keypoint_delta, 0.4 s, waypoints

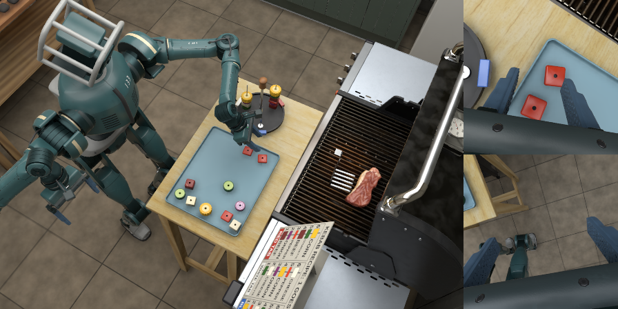R -446 1168 484, 24 96 -17, -56 -1 -83, 110. L 93 1373 821, 56 82 -8, -15 0 -99, 54. Base. Camera 1453, 0 87 49, 100 0 0

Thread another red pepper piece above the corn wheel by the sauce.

R500500500500500500500500500 L519528461509498511495499512 B500500500
